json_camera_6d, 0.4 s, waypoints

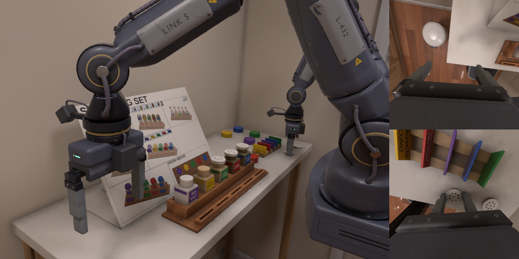R 373 84 1177, -3 96 29, 28 -28 92, 40. L -135 126 489, -3 96 29, 54 -23 81, 110. Base. Camera 427, 3 -96 -29
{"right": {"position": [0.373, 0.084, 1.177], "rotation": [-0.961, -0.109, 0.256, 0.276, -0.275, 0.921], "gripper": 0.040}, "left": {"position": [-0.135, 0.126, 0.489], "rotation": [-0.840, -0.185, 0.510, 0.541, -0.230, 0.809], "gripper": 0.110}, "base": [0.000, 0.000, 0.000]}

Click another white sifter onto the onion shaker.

{"right": {"position": [0.346, 0.047, 1.113], "rotation": [-0.961, -0.108, 0.255, 0.276, -0.275, 0.921], "gripper": 0.030}, "left": {"position": [-0.135, 0.126, 0.488], "rotation": [-0.840, -0.185, 0.510, 0.541, -0.231, 0.809], "gripper": 0.110}, "base": [0.000, 0.000, 0.000]}
